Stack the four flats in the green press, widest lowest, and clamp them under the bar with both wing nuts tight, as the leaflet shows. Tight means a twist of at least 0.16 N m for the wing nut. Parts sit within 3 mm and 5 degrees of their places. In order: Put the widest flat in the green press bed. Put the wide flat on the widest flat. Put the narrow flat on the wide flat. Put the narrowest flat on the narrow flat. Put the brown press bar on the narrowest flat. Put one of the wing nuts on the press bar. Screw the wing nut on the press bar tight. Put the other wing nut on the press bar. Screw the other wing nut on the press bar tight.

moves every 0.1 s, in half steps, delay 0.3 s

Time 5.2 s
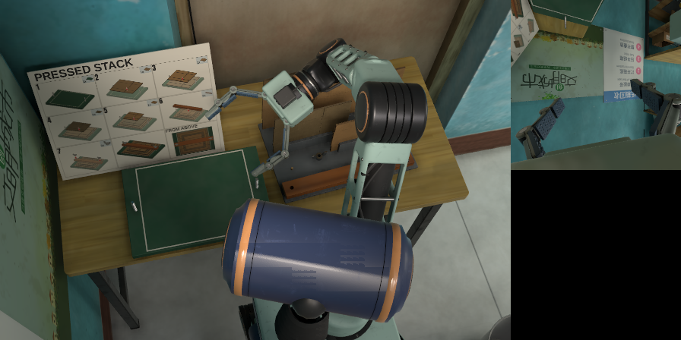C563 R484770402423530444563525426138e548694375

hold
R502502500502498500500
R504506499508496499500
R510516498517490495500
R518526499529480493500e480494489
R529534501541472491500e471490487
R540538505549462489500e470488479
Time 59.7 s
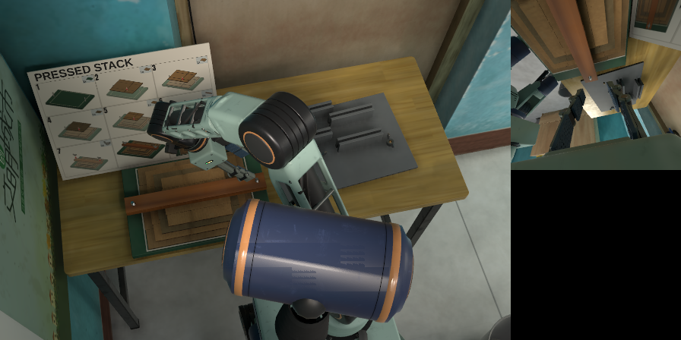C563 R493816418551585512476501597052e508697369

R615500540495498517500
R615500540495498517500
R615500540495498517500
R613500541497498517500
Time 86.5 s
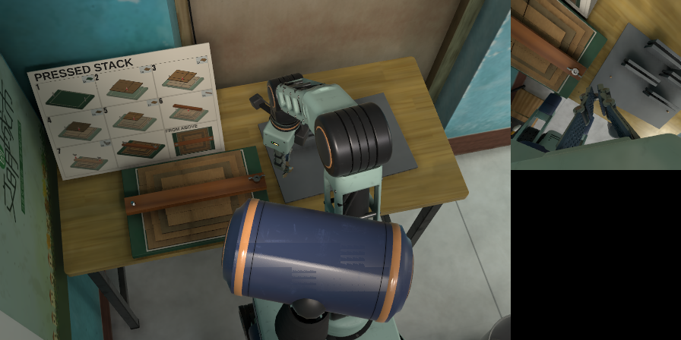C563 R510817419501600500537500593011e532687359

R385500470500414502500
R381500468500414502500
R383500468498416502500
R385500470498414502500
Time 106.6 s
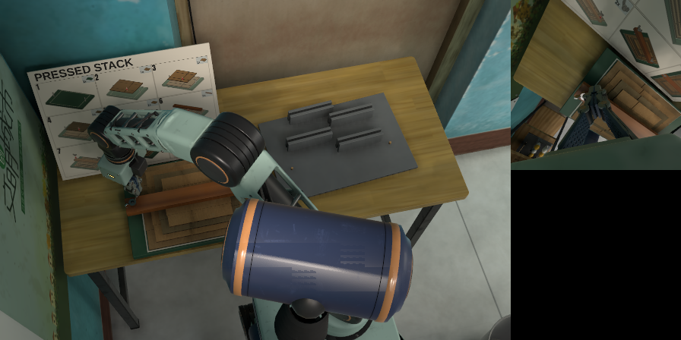C563 R428828405500600500541500591000e487709367

R441502456
R425500491
R433502534
R458500560
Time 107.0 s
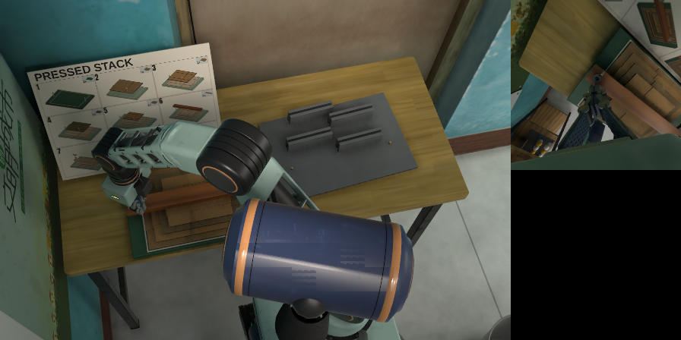C563 R428828392500600500541500591000e490704360

R500500571
R536500567
R563500535e530476507
R575500497
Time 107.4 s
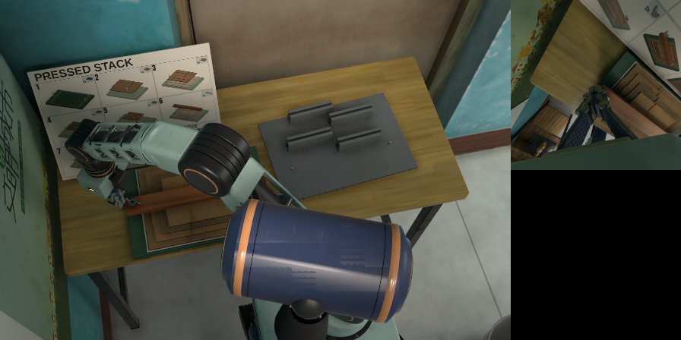C563 R416828399501600500541500591000e482712364

R560500459
R533500437
R489500427
R457500439
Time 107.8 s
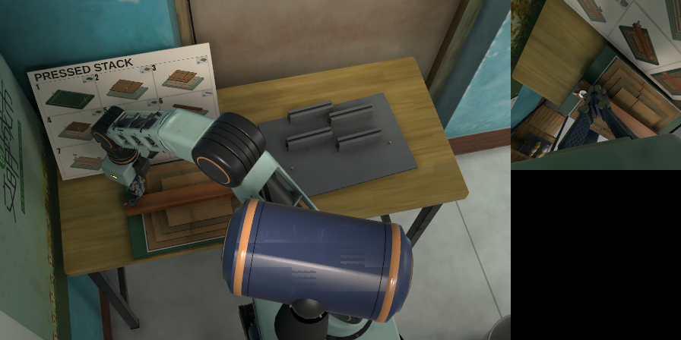C563 R429829404500600500541500591000e488708366

R432502472
R427502511
R443500547
R470500572
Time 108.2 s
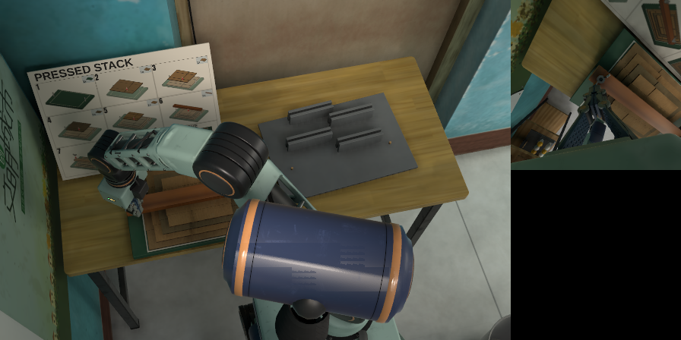C563 R426829391500600500541500591000e488705360

R517502574
R551500556
R550500544
R522498535
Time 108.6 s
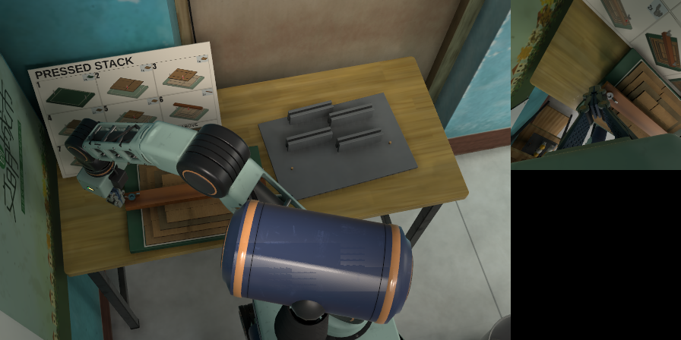C563 R416829398501600500541500591000e481712364

R487496521
R470492512
R472492511
hold
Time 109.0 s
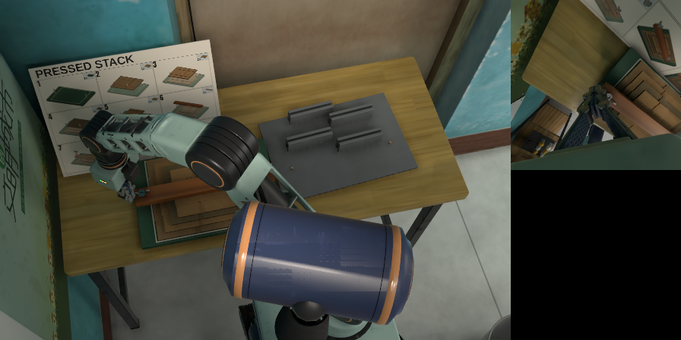C563 R422829401500600498541502591000e485711366

hold
hold
R498500500500500500540
R500500500500500500540
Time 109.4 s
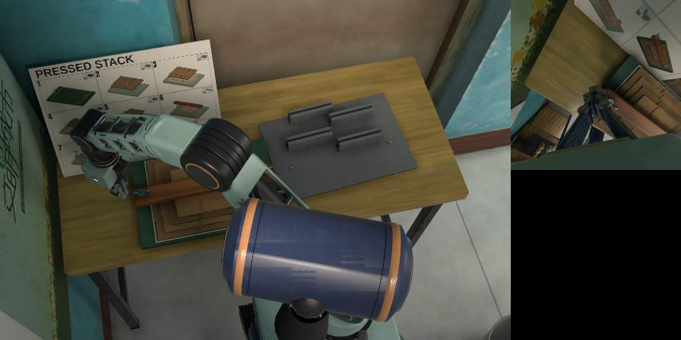C563 R418828403500600500541500591000e483712366

R500500500500500500540
R500500502500500500540
R500500500500500500534
R500500500
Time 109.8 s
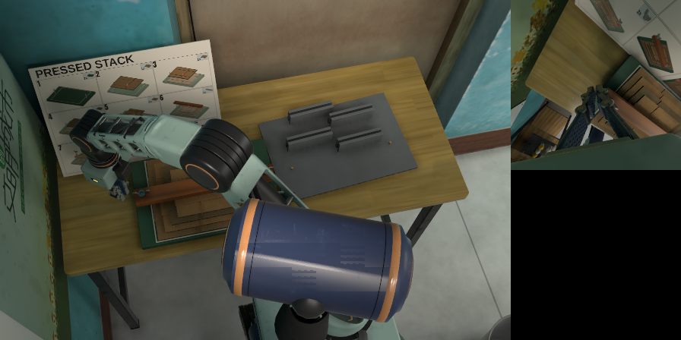C563 R418828403500600500541500591012e482712366

hold
hold
R504500497500498500500
R524500486500490500500
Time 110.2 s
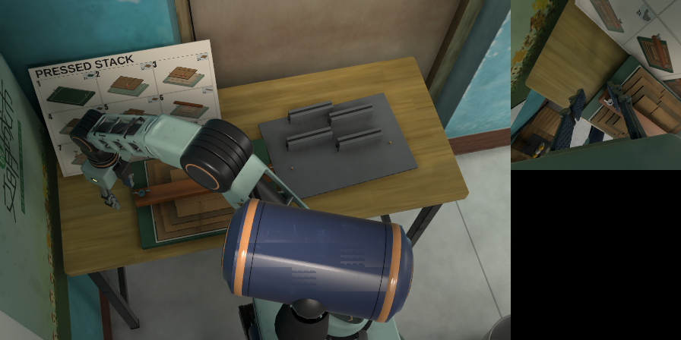C563 R418828403500600500541500591052e483712366

R544500474500484500500
R535498478500488500500
hold
R500502500
hold
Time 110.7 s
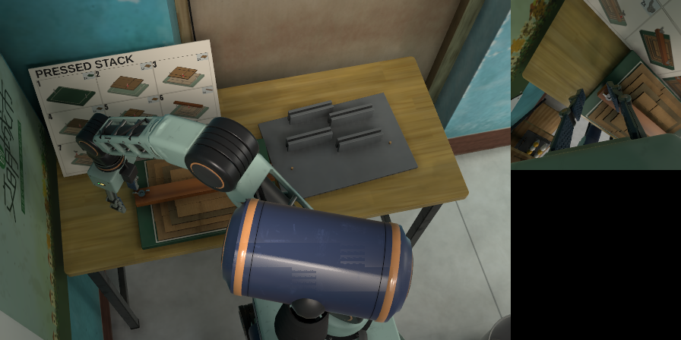C563 R421828401500600500537500593052e486709364

hold
hold
hold
R500484500
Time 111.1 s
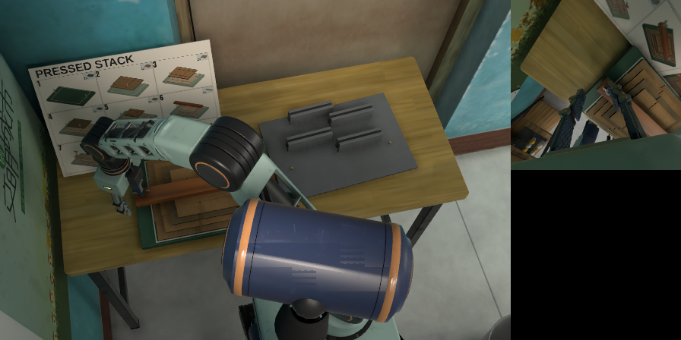C563 R424828399500600500533500594052e487708364

R500470500500502500500
R502466502500512500500
R505474505500528500500
R510486510500550500500
R513494514500570500500
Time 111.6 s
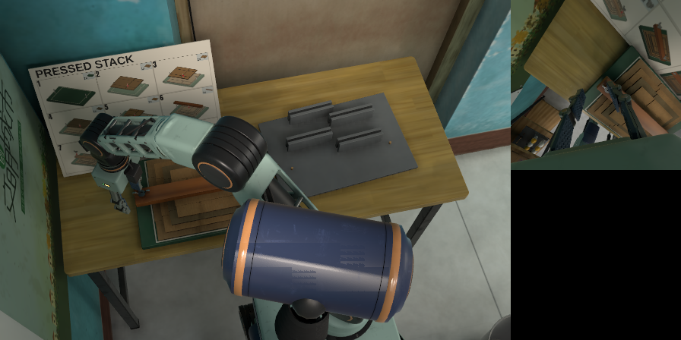C563 R424824399500600500535500594052e488707363

R515498518500582500500
R515500516500582500500
R513500514500572500500
R510502510500556500500
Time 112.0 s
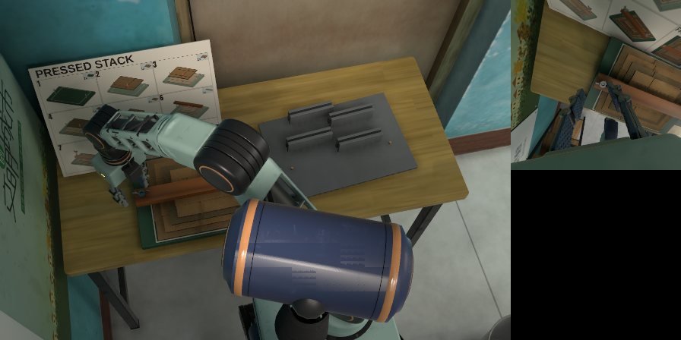C563 R426821401500600500570500571052e489705361

R508516509500536500500
R505530505502520500500
R502532502
R500526500
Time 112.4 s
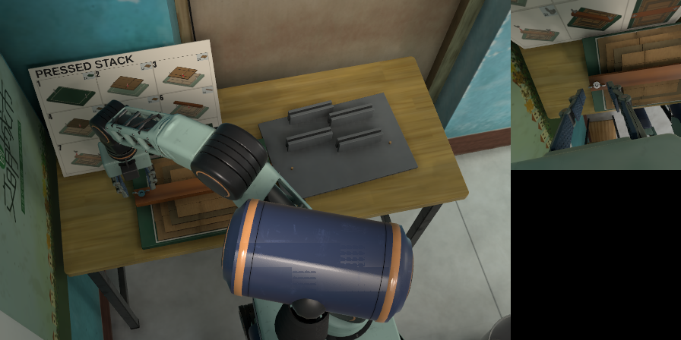C563 R429822404500600500596500530052e488705359

R500514500
R500506500500500500500
hold
hold
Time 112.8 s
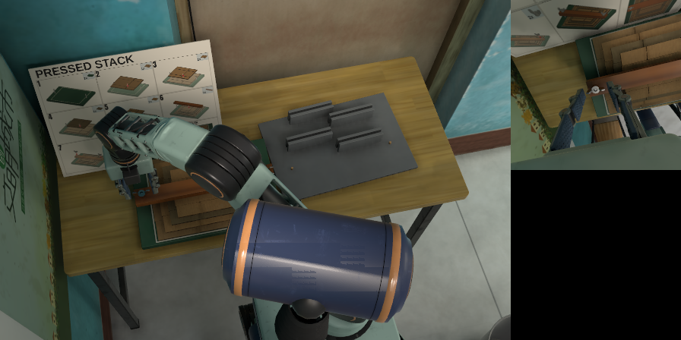C563 R429828404500600500597500524052e485707360

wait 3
R500500500500500500460
R500500500500500500460
R500500500500500500460
R502500500500500500460
hold
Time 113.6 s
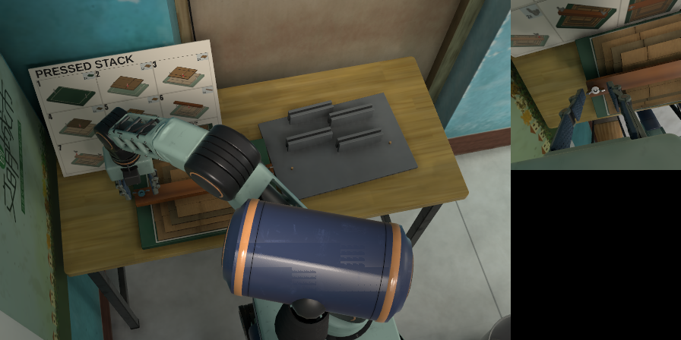C563 R429828404500600500597500524051e485707360

hold
R500500500500506500500
R500500500500520500500
R502500500500532500500
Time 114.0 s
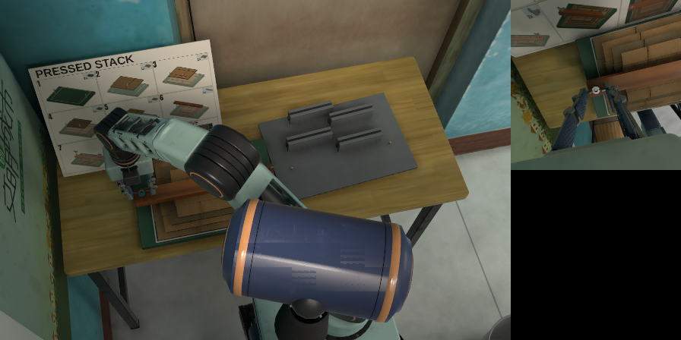C563 R429828404500600500597500524040e485707360

R502500500500536500500e489502486
R500500500500528500500
hold
R500498502
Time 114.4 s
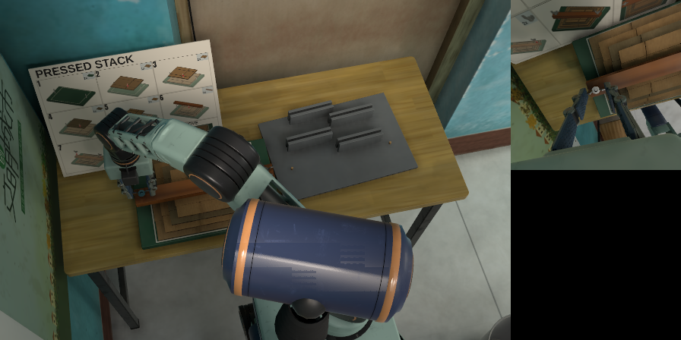C563 R429828404500600500599500513040e485707359

R500498502500502500500
hold
hold
R500498502500502500520
hold
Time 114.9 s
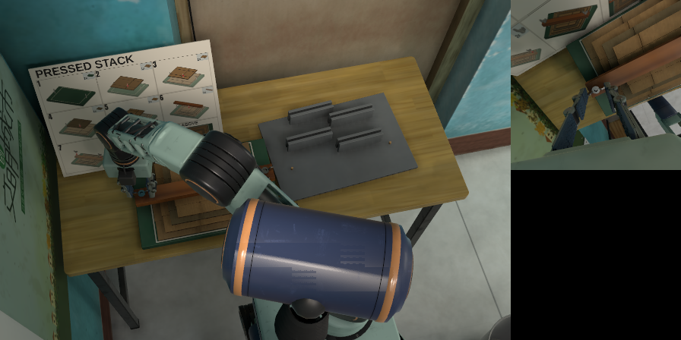C563 R429828404500600500600500501040e484707358

hold
R500502498
hold
hold
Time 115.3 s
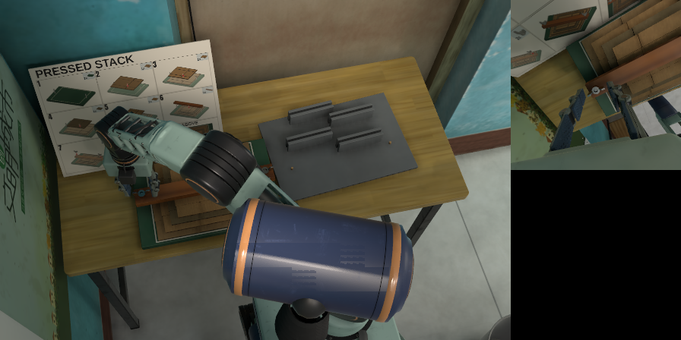C563 R429828405500600500600500500058e484707358

R500488500
R500466500
R514446500
R543436500
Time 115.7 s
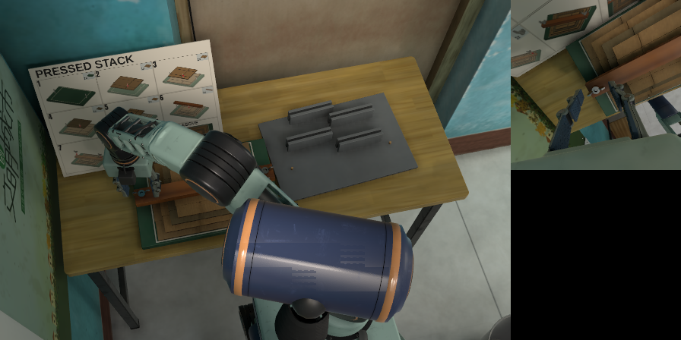C563 R429828404500600500600500500060e483708358

R572436503
R594442505
R609452509
R616462514
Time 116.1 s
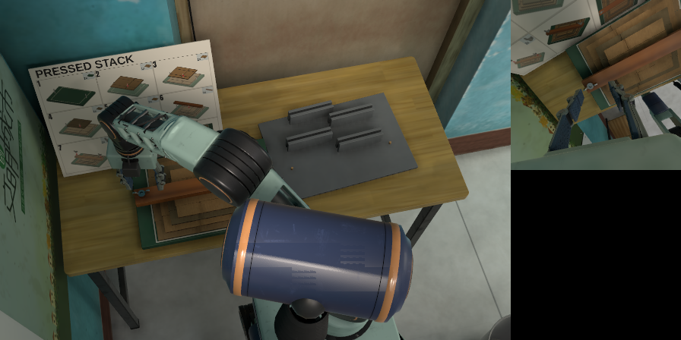C563 R433818404500600500600500500060e489702355

R619474517
R619484519
R620488521
R618490524
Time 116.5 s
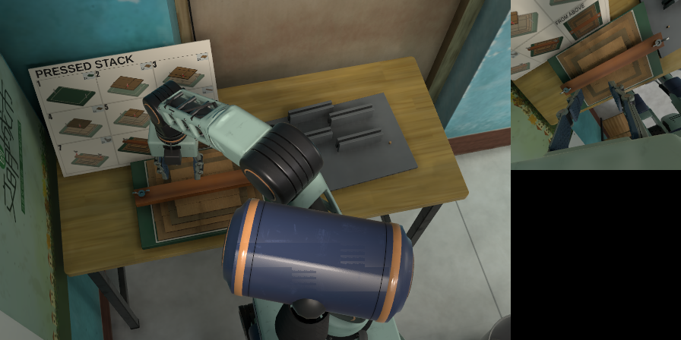C563 R455807406499600500600501500060e507691351

R618490524
R620490521
R607490519
R593492518
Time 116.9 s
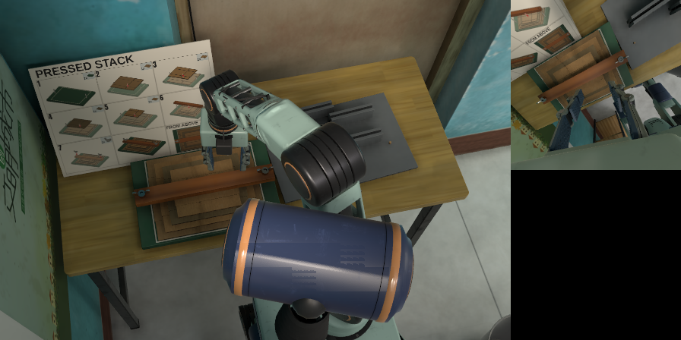C563 R481804411499600500600501500060e521686349

R567496512
R544498508
R525498506
R511498504500500498500
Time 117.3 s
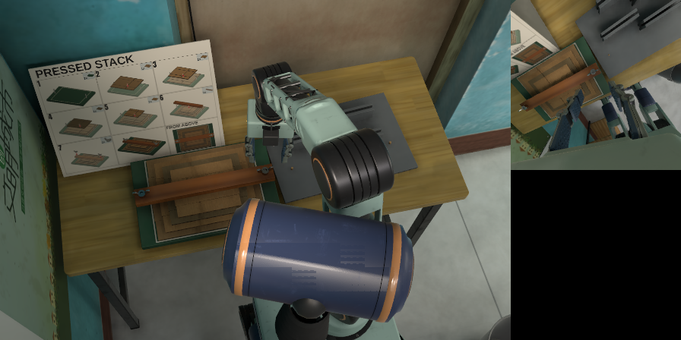C563 R506802415499600500600501500060e530684346

hold
R498500500
hold
hold
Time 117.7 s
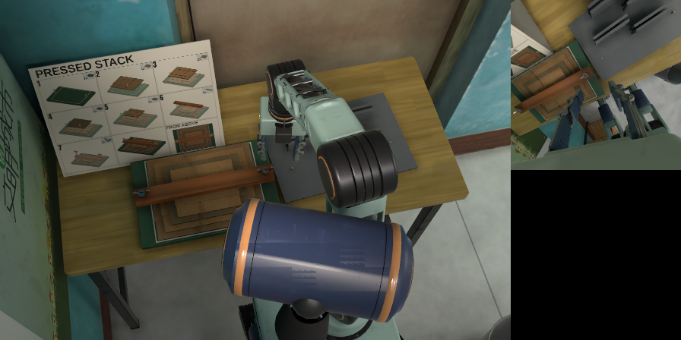C563 R511802417500600500600500500060e532684346

hold
hold
hold
hold
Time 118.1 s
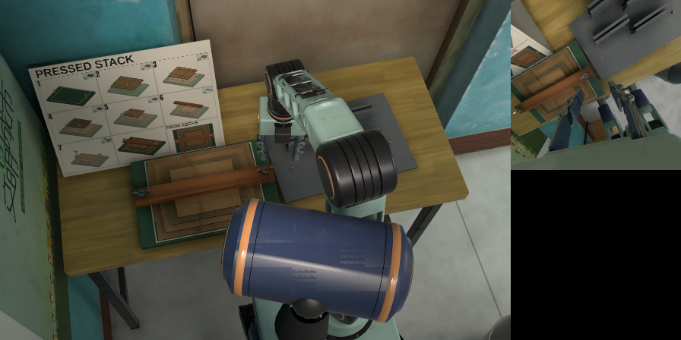C563 R511802416500600500600500500060e532684346

hold
hold
hold
hold
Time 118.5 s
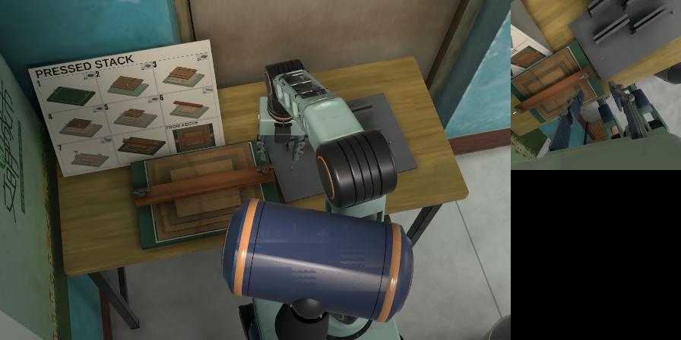C563 R511802416500600500600500500060e532684346

hold
hold
hold
hold
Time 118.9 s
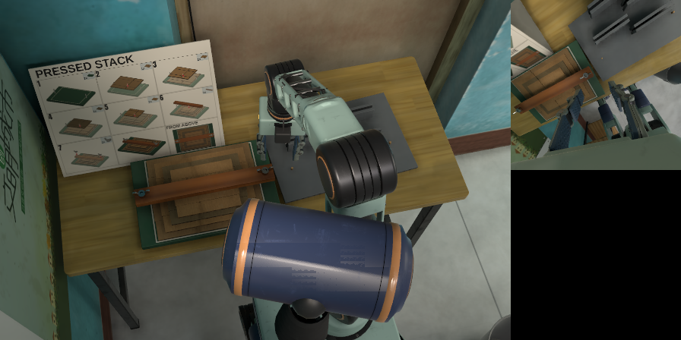C563 R511802416500600500600500500060e532684346

done
